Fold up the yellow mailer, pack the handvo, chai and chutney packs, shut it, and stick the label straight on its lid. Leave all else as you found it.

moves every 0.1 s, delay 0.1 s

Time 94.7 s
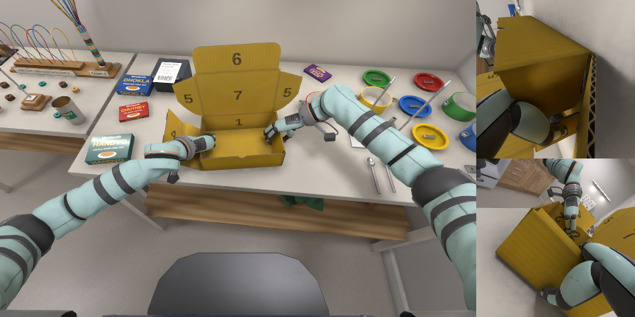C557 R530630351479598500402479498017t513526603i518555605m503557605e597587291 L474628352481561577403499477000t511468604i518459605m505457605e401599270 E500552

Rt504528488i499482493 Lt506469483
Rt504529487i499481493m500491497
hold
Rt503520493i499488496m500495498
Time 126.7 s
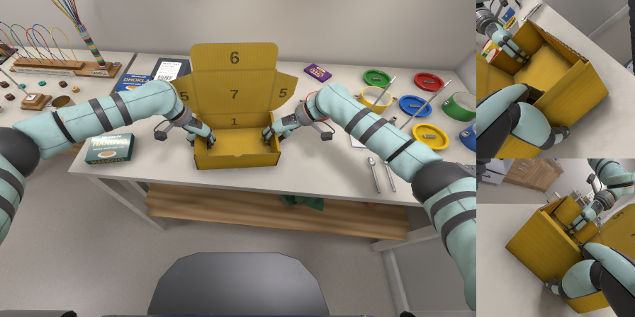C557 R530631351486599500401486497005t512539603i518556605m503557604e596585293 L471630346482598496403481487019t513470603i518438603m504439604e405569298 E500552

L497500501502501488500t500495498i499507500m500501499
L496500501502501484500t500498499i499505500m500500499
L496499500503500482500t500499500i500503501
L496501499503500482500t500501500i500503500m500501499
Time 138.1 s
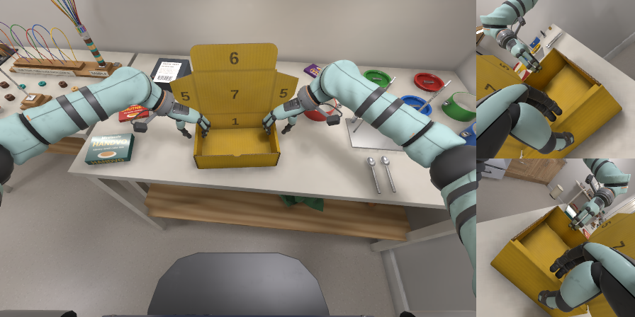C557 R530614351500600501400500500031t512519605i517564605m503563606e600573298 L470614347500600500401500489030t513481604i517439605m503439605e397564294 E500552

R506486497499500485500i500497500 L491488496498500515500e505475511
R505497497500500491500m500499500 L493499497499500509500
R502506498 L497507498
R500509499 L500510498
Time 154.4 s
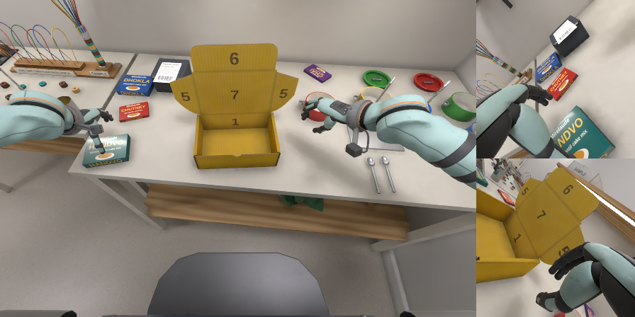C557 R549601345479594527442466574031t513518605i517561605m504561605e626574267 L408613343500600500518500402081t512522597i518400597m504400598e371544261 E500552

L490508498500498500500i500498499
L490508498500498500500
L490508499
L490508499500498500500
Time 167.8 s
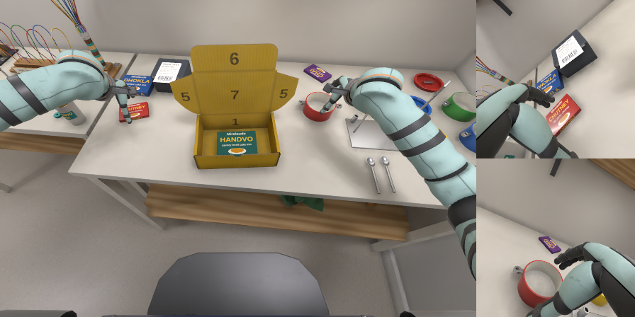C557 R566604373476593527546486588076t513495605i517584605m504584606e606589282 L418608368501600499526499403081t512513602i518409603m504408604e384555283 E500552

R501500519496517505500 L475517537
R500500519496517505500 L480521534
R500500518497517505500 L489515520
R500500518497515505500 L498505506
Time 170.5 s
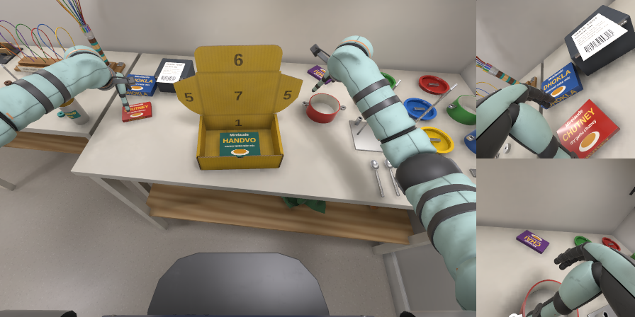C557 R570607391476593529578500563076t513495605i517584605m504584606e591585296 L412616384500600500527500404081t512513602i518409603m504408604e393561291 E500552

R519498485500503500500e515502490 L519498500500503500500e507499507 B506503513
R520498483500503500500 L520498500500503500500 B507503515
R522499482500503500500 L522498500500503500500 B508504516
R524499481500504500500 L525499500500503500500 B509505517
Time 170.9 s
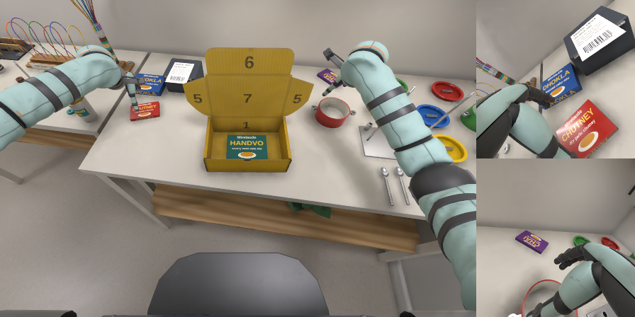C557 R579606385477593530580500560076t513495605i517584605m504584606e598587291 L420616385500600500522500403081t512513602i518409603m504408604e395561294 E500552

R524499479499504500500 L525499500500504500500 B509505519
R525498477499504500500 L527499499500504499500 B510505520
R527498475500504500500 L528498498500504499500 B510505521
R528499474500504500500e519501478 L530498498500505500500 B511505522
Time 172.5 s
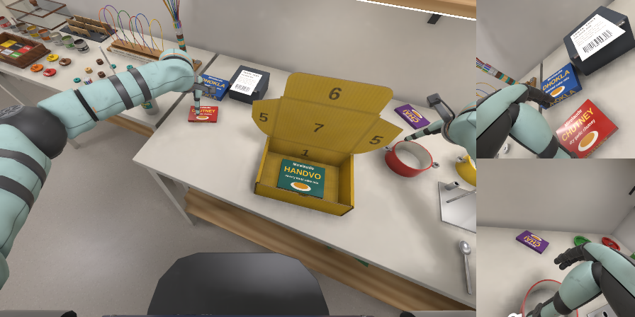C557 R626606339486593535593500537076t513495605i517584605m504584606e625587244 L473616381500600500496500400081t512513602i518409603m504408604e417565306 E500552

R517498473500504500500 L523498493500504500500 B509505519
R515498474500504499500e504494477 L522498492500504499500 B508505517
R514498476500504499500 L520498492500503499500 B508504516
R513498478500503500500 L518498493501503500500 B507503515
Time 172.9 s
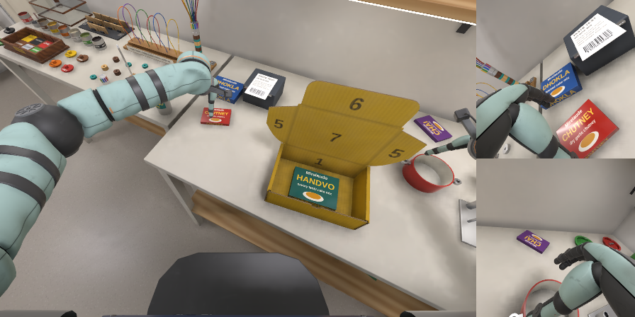C557 R634606327488593536595500531076t513495605i517584605m504584606e627585232 L484616378500600500490500401081t512513602i518409603m504408604e423566307 E500552

R511499481499502500500 L516499494 B507503513
R510499483499502500500 L514499494500502500500 B506503511
R508498485500502500500 L512499495 B505502510
R505498487500502500500 L509498496500502500500 B504502508
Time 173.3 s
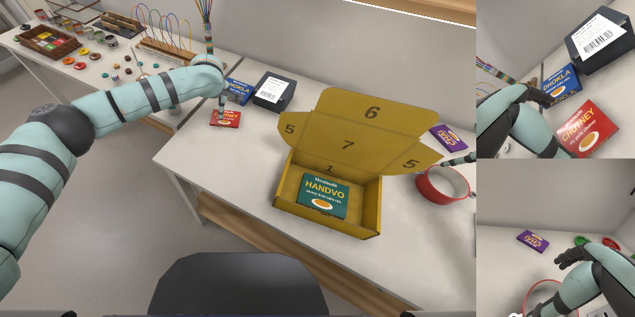C557 R639607320489593536596501528076t513495605i517584605m504584606e627584224 L491616376500600500486500401081t512513602i518409603m504408604e427567308 E500552

R504498490 L506498496 B503502506
R502498494 L504498497 B502501504
R500498496500501499500 L502498498
hold
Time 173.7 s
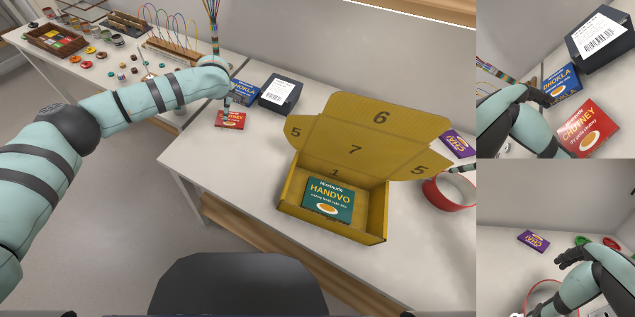C557 R641606317490593536596501526076t513495605i517584605m504584606e627584221 L494616375500600500485500401081t512513602i518409603m504408604e429567308 E500552

hold
R499498499
hold
hold
R510500516
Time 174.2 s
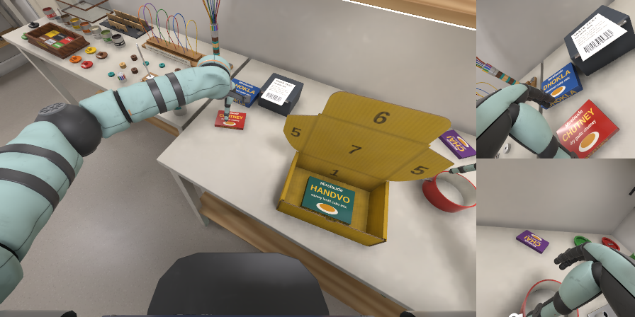C557 R641606316491593536597500525076t513495605i517584605m504584606e627584222 L494616375500600500485500401081t512513602i518409603m504408604e429567309 E500552

R522501533
R527501539
R527502539
R528504537
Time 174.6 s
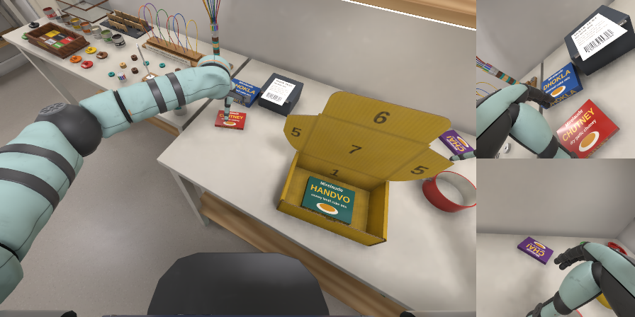C557 R650608330490593535597501526076t513495605i517584605m504584606e628583237 L494616375500600500485500401081t512513602i518409603m504408604e429567308 E500552

R530506534
R533509528
R536513524
R538517520
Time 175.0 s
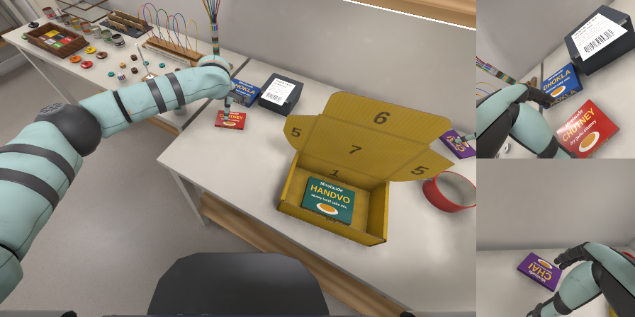C557 R665613345490593535597501526076t513495605i517584605m504584606e627581253 L494616375500600500485500401081t512513602i518409603m504408604e429567308 E500552

R535518516
R521511508
hold
hold
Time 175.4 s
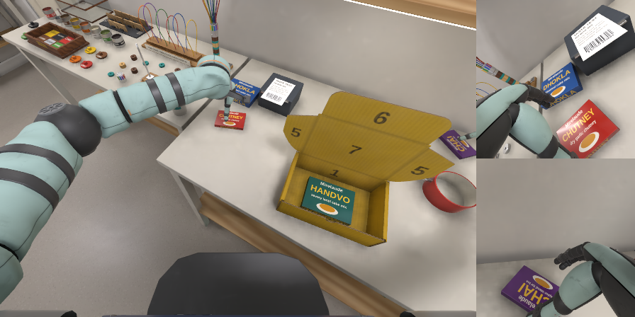C557 R676619351490593536597501526076t513495605i517584605m504584606e625580261 L494616375500600500485500401081t512513602i518409603m504408604e429567308 E500552

R499497498
R499499499
R500509500
R501519501
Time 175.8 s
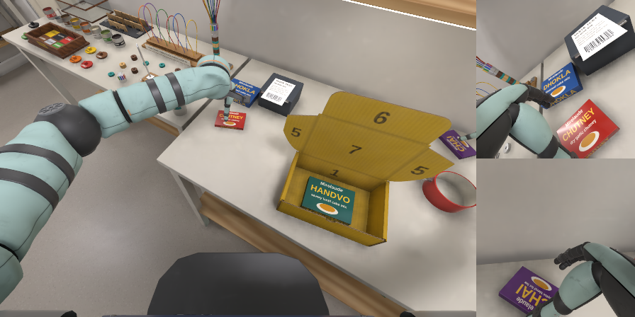C557 R677620351491593536597500526076t513495605i517584605m504584606e625580262 L494616375500600500485500401081t512513602i518409603m504408604e429567308 E500552

R501521500
R502517499
R501514499
R499510499
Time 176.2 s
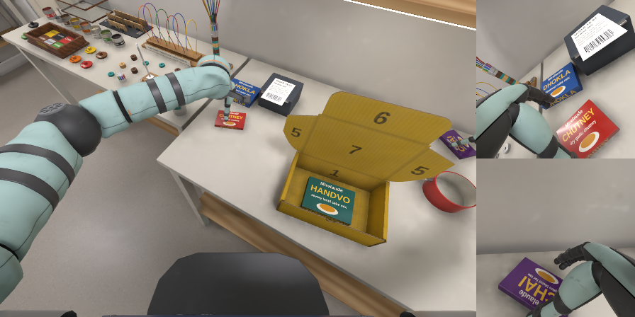C557 R678629351490593536597500526076t513495605i517584605m504584606e622582264 L494616375500600500485500401081t512513602i518409603m504408604e429567308 E500552

R498504499
hold
R499499499
hold
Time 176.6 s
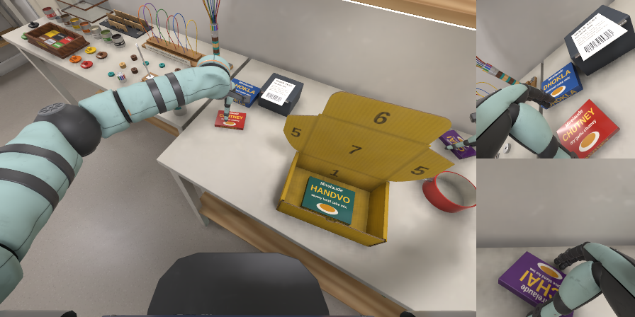C557 R678632351491593536597500526076t513495605i517584605m504584605e622583265 L494616375500600500485500401081t512513602i518409603m504408604e429567308 E500552

hold
Rt500502500i500498500m499497500
Rt500504500i500495500m499495500
Rt500504500
Rt500504500i500496500m500495500
Rt500504500i500496500m500495500
Rt500504500i500496500m500495501
Rt500504500i500496500m500495501
Rt500503500i500496500m499495501
Rt500504500i500496500m499495500
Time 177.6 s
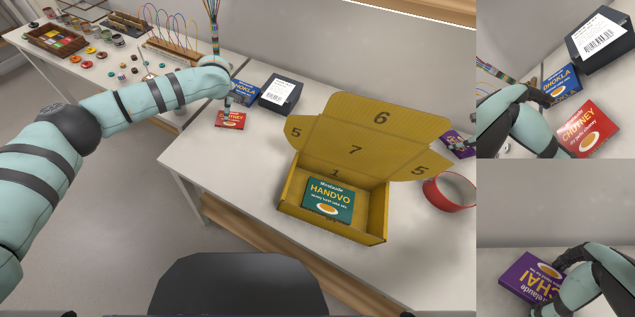C557 R678632351491593536597499526060t513503605i517574606m504578606e622583265 L494616375500600500485500401081t512513602i518409603m504408604e429567308 E500552

Rt500499500i500501500
Rm500495500
Rm500495500
Rm500495500
Rt500499500i500501500m499495500
Rm499498500
Rt500504500i500498500
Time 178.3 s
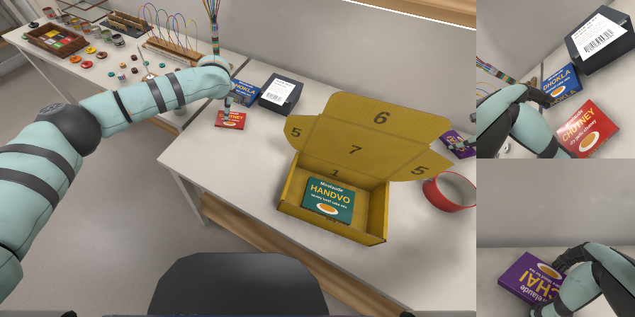C557 R678632351491593536597499526058t513503605i517575606m504573605e622583265 L494616375500600500485500401081t512513602i518409603m504408604e429567308 E500552

Rt500510500i500494500m500498500
Rt500513500i500492500m500496500
Rm500495500
Rt500512500i500492500m500493500
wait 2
R498495499
R498489499
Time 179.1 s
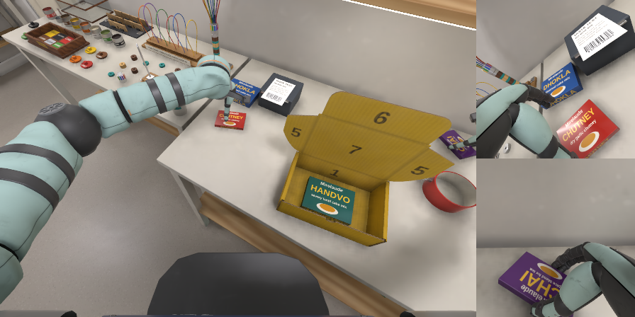C557 R678631351491593536597500526055t513505605i518572606m504573606e622583265 L494616375500600500485500401081t512513602i518409603m504408604e429567308 E500552

R497482497
R493476495
R483468491
R473463487
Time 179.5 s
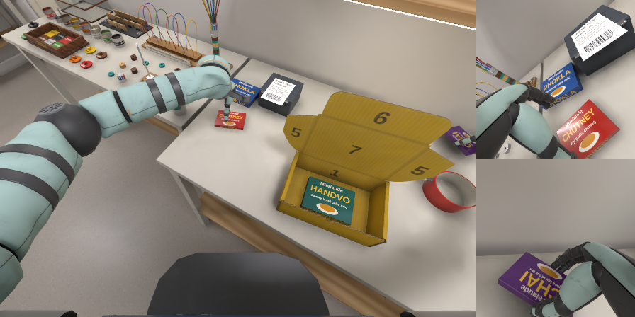C557 R674622349491593536597500525055t513505605i518572606m504572606e624582259 L494616375500600500485500401081t512513602i518409603m504408604e429567308 E500552

R466465483e509498471
R461470478
R460477473
R462483468
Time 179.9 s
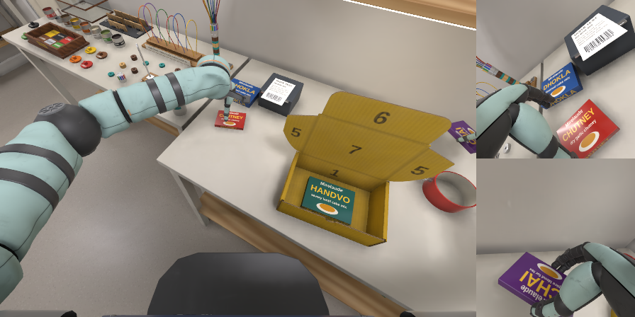C557 R659609340491593536597499525055t513505605i518572606m504572606e628582245 L494616375500600500485500401081t512513602i518409603m504408604e429567308 E500552

R465489463500499501500t501512500m500494499
R468493459
R470495456
R473497459
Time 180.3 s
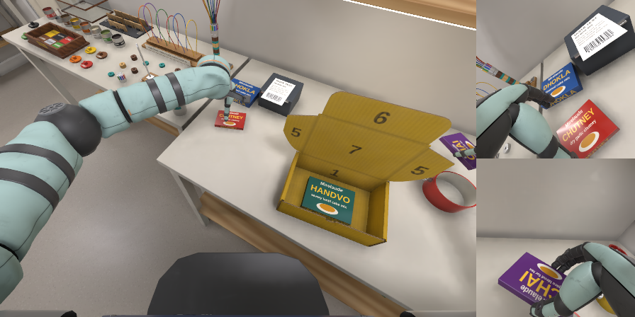C557 R645606323491593537597499526055t513505605i518572606m504572605e628584227 L494616375500600500485500401081t512513602i518409603m504408604e429567308 E500552

R483497474
hold
hold
hold
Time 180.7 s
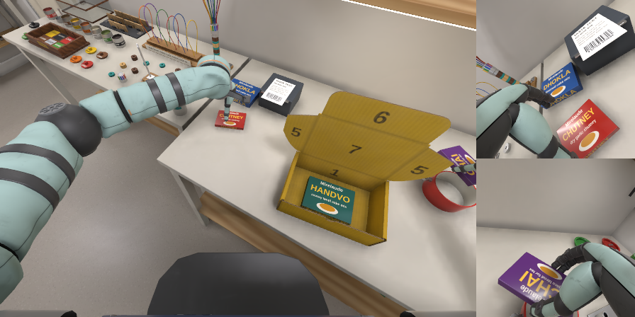C557 R641606317491593537597500526055t513505605i518572606m504572605e627584222 L494616375500600500485500401081t512513602i518409603m504408604e429567309 E500552

hold
R499498498
R498498497
R497498498
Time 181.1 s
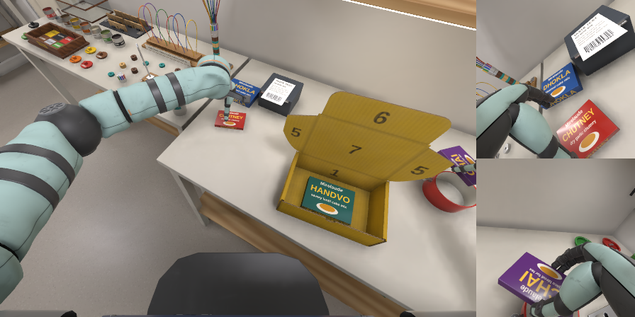C557 R641606316490593536597500526055t513505605i518572606m504572605e627584221 L494616375500600500485500401081t512513602i518409603m504408604e429567309 E500552

R498498499
hold
hold
R498498500 L498498499
R496498502 L496498500 B499499498
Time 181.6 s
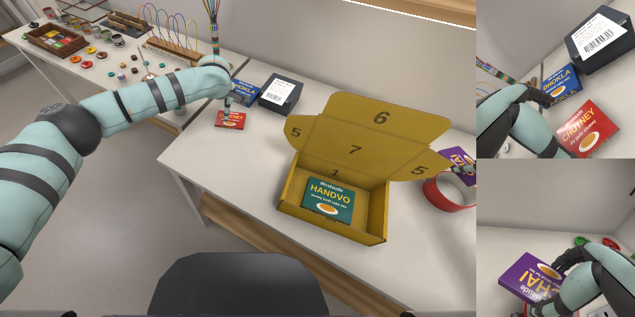C557 R641606316490593536597500526055t513505605i518572606m504572605e627584222 L494616375500600500485500401081t512513602i518409603m504408604e429567308 E500552

R495498506500499500500 L493498501500499500500 B498498496
R494498508 L490498502500498500500 B496498494
R491498511500498500500 L487498502 B495497491
R488497514 L484498503500498500500 B494496489
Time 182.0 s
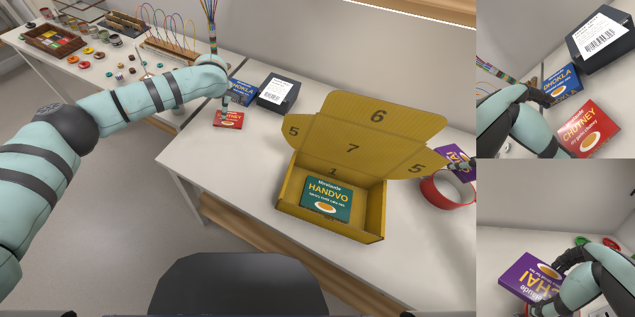C557 R638606320490593536596500527055t513505605i518572606m504572605e627585224 L490616376500600500487500401081t512513602i518409603m504408604e427567308 E500552

R486497518501497500500 L481498505500497500500 B493496488
R484498520501496500500 L479499505500497500500 B492496486
R482498522500497500500 L476499505501497500500 B491495484
R480498524500497500500 L473499506501496500500 B490494483
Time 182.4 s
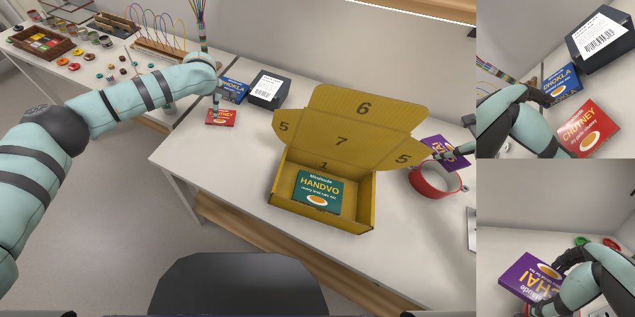C557 R632606328488593536595500532055t513505605i518572606m504572605e627586234 L482616379500600500491500400081t512513602i518409603m504408604e423566307 E500552

R478498526500496500500 L471498506500496500500 B490493481
R477497527500496500500 L470498506500496500500 B489493480
R475497529501496500500e494502532 L469499506500496500500 B488493479
R473498529501495500500 L467498506500496500500 B488492478
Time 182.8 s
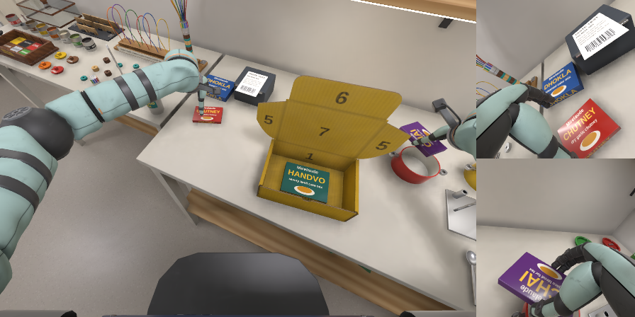C557 R622606340487593534593500537055t513504605i518572606m504572605e625587247 L470616382500600500497500400081t512513602i518409603m504408604e416566304 E500552

R471497529501495500500 L465497505500495500500 B487492477
R471498530500495501500 L465498505500495500500 B487492477
R470498529500495500500 L464499504500495500500e486495495 B487492477
R469498529501495500500 L463499504500495500500 B487492477
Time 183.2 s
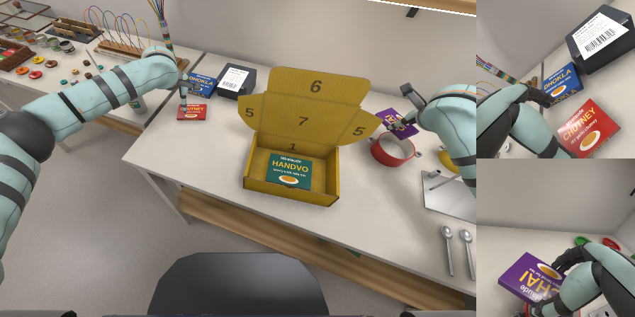C557 R610606354484593533590500543055t513504605i518572606m504572605e620589261 L455616384500600500504500400081t512513602i518409603m504408604e410564302 E500552

R469498529501495500500 L464499503500495500500 B487492476
R469497528500495500500 L465498502500496500500 B487492476
R469497526500495500500 L466498502500496500500 B487492477
R470498524501496500500 L466498501500495500500 B487492478
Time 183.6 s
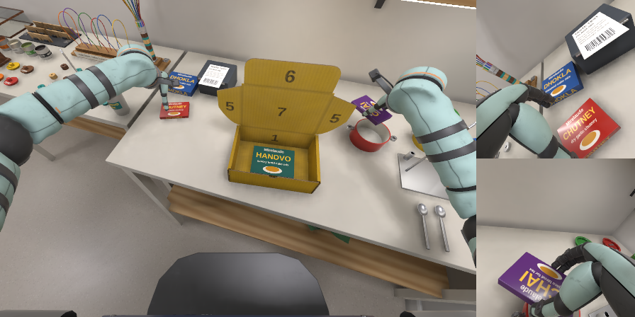C557 R596606367482593532587500550055t513504605i518572606m504572605e611589274 L439616386500600500510500401081t512513602i518409603m504408604e404563298 E500552

R471498523501496501500 L468498500501495500500 B488493479
R472497522501496501500e482494523 L470498499501496500500 B489493481
R473498520500496500500e483493522 L471499499500496500500 B490494482
R475498518500496500500e483494519 L474499499500497500500 B490494483
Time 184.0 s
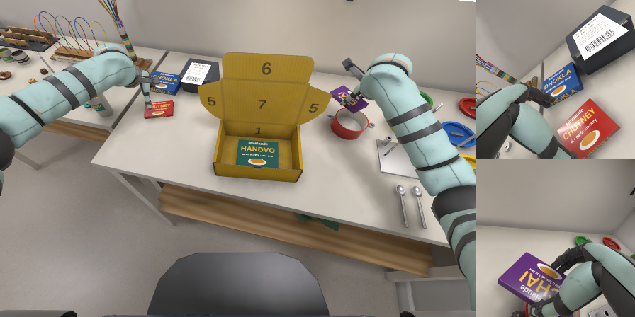C557 R584606377479593531583500555055t513504605i518572606m504572605e603588285 L426616386500600500517500401081t512513602i518409603m504408604e399562295 E500552

R477498516501497500500 L476499499500497500500 B491494484
R479497514501497500500 L479498498500497501500 B492495485
R483499512 L482498498500497501500 B493496487
R485499510500498500500 L484498499500498500500 B494497490
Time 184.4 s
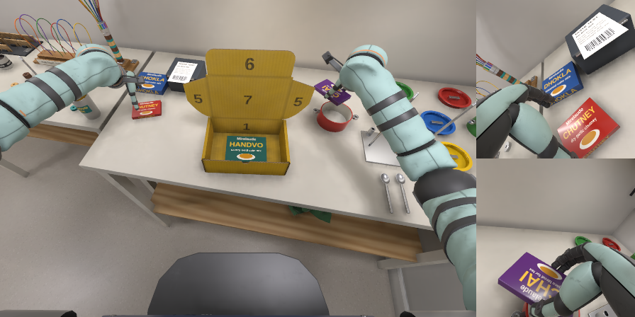C557 R574606385478593530581500559055t513504605i518572606m504572605e595586292 L416616386500600500522500402081t512513602i518409603m504408604e396562293 E500552

R487498507500498500500 L487499499500499500500 B495497492
R490498505 L491499498500499500500 B496498493
R494498503501499500500 L494498498 B498498495
L497498499500499500500
